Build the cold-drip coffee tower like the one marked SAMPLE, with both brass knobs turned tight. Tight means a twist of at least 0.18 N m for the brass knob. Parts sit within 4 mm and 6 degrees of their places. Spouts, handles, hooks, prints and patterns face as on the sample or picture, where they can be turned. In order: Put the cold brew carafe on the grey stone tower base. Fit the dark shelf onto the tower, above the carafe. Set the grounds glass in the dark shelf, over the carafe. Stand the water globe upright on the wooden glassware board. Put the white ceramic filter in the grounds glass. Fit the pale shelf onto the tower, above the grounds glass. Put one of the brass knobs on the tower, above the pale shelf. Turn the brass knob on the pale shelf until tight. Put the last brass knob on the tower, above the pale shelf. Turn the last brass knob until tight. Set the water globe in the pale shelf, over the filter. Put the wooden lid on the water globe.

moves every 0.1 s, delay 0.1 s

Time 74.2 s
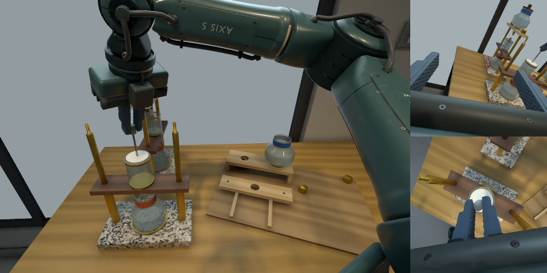C528 R463546340476593528575500566012e550509327 L396549279507506600599484494110e406609186 E472529

R500528500
R500527500
R500521500
R500515500
R501512500
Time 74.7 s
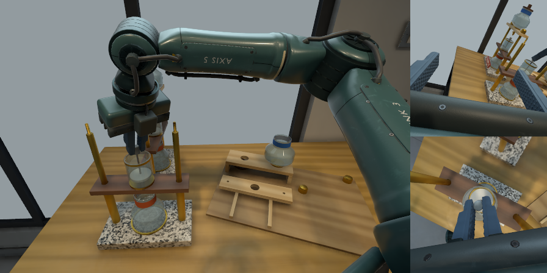C528 R463558340476593528575500566012e551514330 L396549279507506600599484494110e406609186 E472529

hold
R500502500
hold
hold
R500501500500500500514
hold
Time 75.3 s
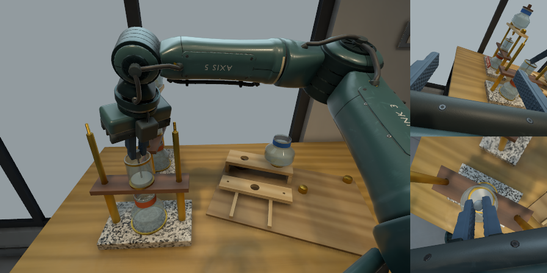C528 R463560340475593529575500566013e551516330 L396549279507506600599484494110e406609186 E472529

hold
hold
hold
hold
R503488499
R507476501
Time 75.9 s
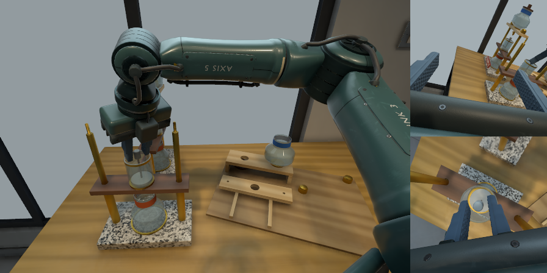C528 R463560340476593529575500566027e551516330 L396549279507506600599484494110e406609186 E472529

R516474512
R524480526500499500500
R533488537500497500500e530505498
R537495539500495500540e533509498
R542504535500492500540e537515497
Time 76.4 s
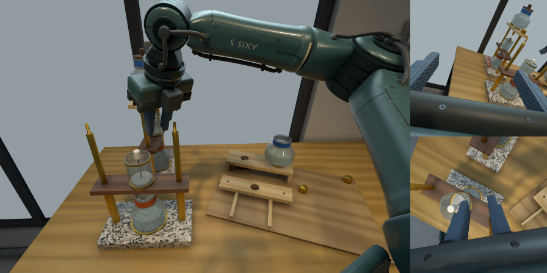C528 R475550351475593528574500568027e560515329 L396549279507506600599484494110e406609186 E472529

R546512530500489499540
R547520523500487499540
R547526516500487500500
R545532510500488500500
R545535508500488499500
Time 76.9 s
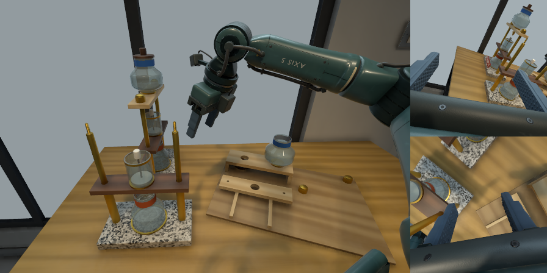C528 R499559364470593522558500581069e581526326 L396549279507506600599484494110e406609186 E472529

R543537506500488499500
R542538504500488500500
R542540503500488500500
R540540504500488499500
R538543504500490499500
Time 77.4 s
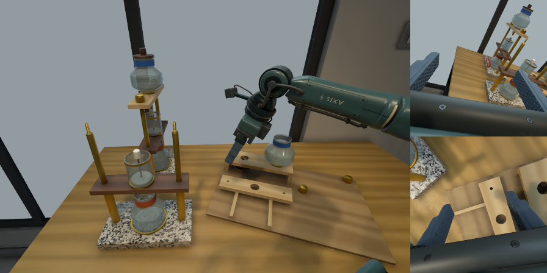C528 R521579367466593515539500592078e599538317 L396549279507506600599484494110e406609186 E472529

R534543504500494500500
R527539504500497500500
R517531504
R508518502
hold
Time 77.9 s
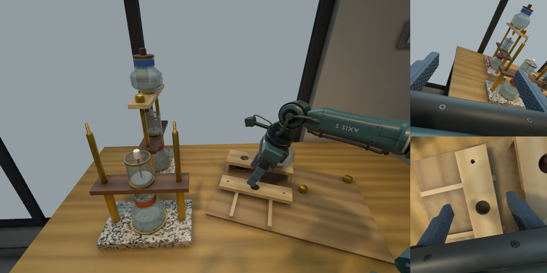C528 R535599369466593512531500595078e607544309 L396549279507506600599484494110e406609186 E472529

hold
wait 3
R499500500
hold
hold
hold
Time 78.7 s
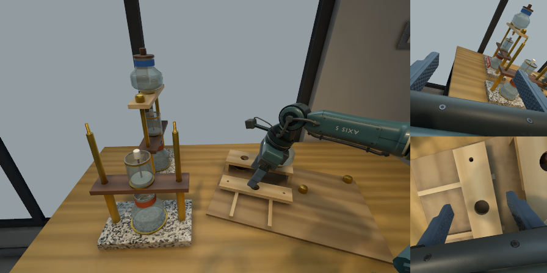C528 R535599369466593512531499595078e607545309 L396549279507506600599484494110e406609186 E472529

R496509501
R493518502500500499500
R492523503e492500508
R493522503e493500507
R494517502e494501506
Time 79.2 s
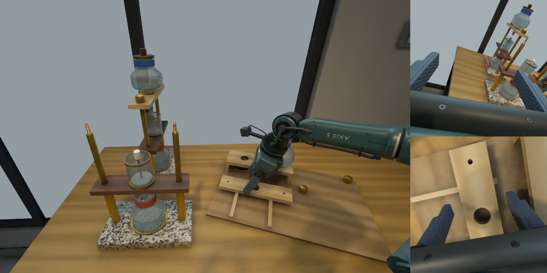C528 R533607370467594512531499595078e605546311 L396549279507506600599484494110e406609186 E472529

R496512501e497502504
R498505501e499500502
hold
hold
R500500500500500500460
R500500500500500500460
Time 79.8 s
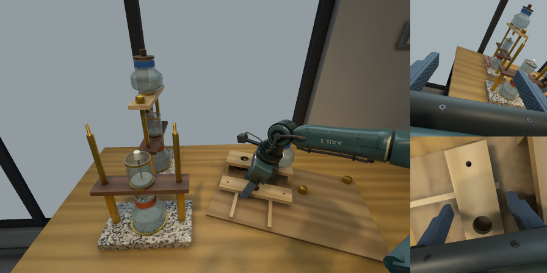C528 R531611370467594512531499595078e604546313 L396549279507506600599484494110e406609186 E472529

R500500500500500500460
R500500500500500500460
R500500500500500500460
R500500500500500500490
R500500500500500500490
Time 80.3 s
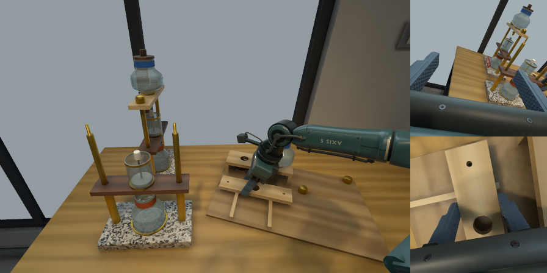C528 R531611370467594512531499595055e604546313 L396549279507506600599484494110e406609186 E472529

R500500500500500500490
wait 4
R497487499
R493473499
R487460497
R480455495500499500500
R475454493500497500500
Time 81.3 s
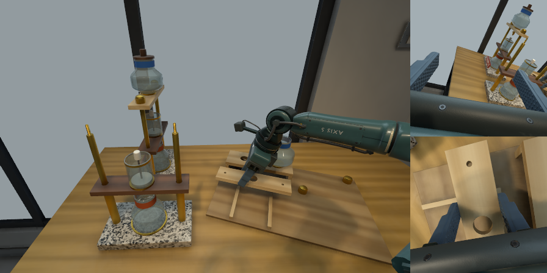C528 R527599369467594512531499595055e603544313 L396549279507506600599484494110e406609186 E472529

R473455493500496500500e485484512
R471456492500495500500
R470455492500494500500
R470456492500494500500
R470457493500494500500
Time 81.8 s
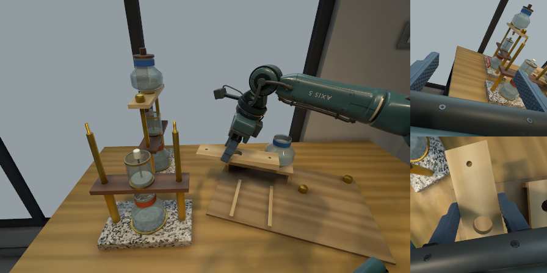C528 R513575365466594509523499597055e595536320 L396549279507506600599484494110e406609186 E472529

R468457492500494500500
R468459491500494500500
R467459492500494500500
R465460492500494500500e467477509
R464462491500493500500e464475507
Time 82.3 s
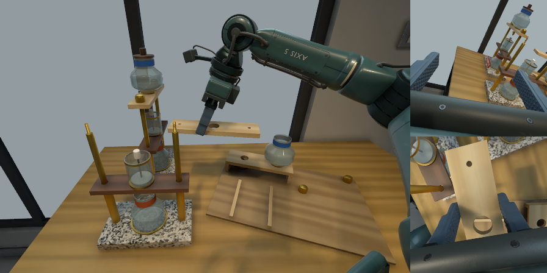C528 R496552361465594505512499599055e581527326 L396549279507506600599484494110e406609186 E472529

R463463490500493500500
R460468488500494500500
R458473484500494501500
R457480479500494501500
R457486474500495500500
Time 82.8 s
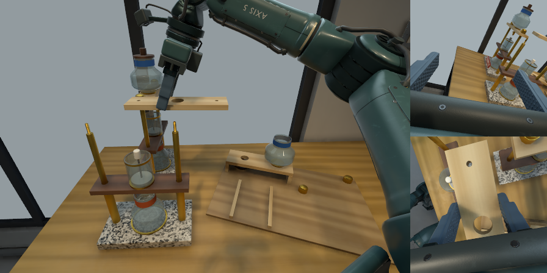C528 R475536354465594501501499600055e561515329 L396549279507506600599484494110e406609186 E472529

R461497472500497500500
R466505472
R475510478
R482511484e491498499
R491508492
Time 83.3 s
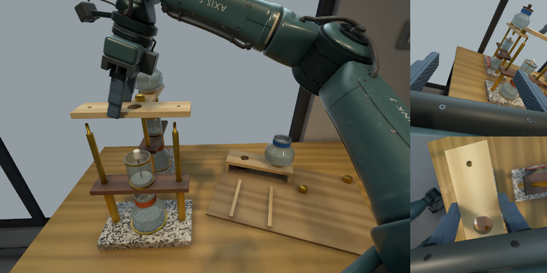C528 R457536341465594499497499600055e546512329 L396549279507506600599484494110e406609186 E472529

hold
hold
hold
R500503499500499500500
R501507498
R501510499
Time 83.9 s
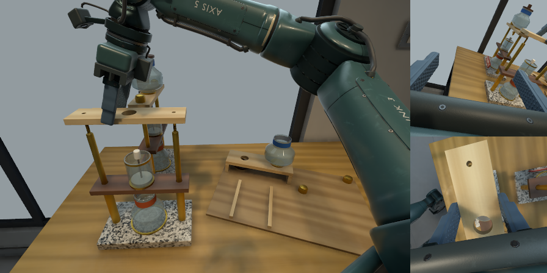C528 R456538339464593499497499600055e545512328 L396549279507506600599484494110e406609186 E472529

R500510500
R500510500
R500509500
R500509500
R500509500
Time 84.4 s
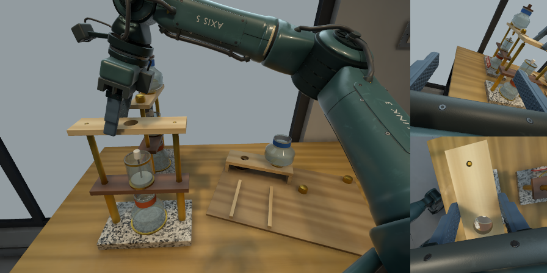C528 R456543339464593499496499600055e547514330 L396549279507506600599484494110e406609186 E472529

R500506500
hold
hold
R500502500500500500513
hold
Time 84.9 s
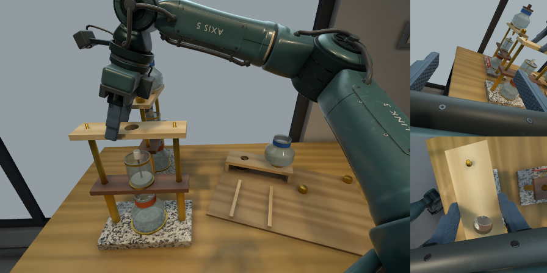C528 R456545339464593499496499600055e547515330 L396549279507506600599484494110e406609186 E472529

hold
hold
hold
hold
R504488501
R510476501
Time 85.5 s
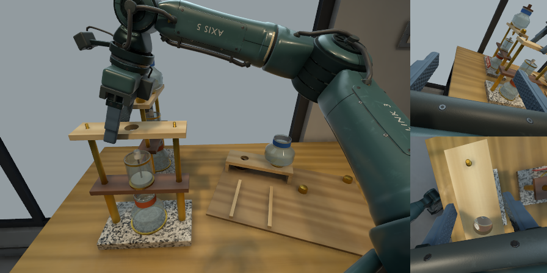C528 R456546339465593499496499600068e547515330 L396549279507506600599484494110e406609186 E472529

R523472503
R535476505
R547483508502499501500
R552491510505498503480
R554498512508497504500e555512492
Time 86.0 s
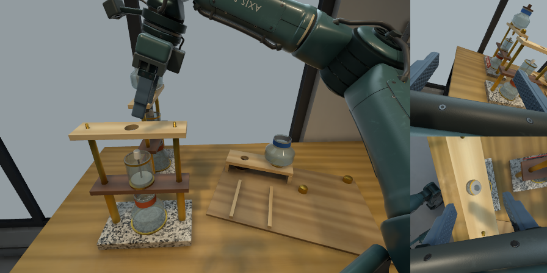C528 R473534342463593501495497600068e558513328 L396549279507506600599484494110e406609186 E472529

R554504513510496504500e555515488
R553509514511494502500
R553513515513493500500
R552516516514493498500
R552518516515493496500
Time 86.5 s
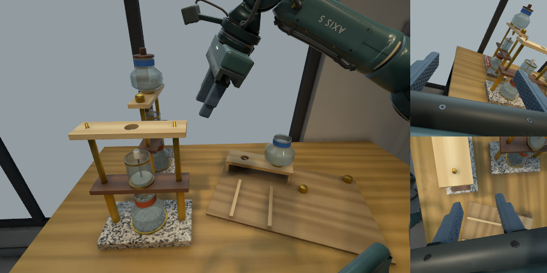C528 R501538349458589516486476596048e585522322 L396548279507506600599484494110e406609186 E472529

R551520516514493493500
R550521516514493491500
R550522516512494490500
R551523516511495488500
R552525515509495486500
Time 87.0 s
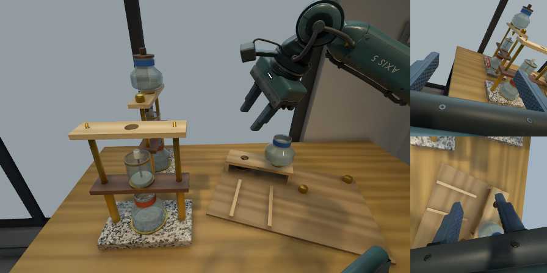C528 R528549358467589533470457585048e604534312 L396548279507506600599484494110e406609186 E472529

R552525515506495485500
R552524514503495486500
R552524514501495486500
R552524513499495486500
R551525513496495486500
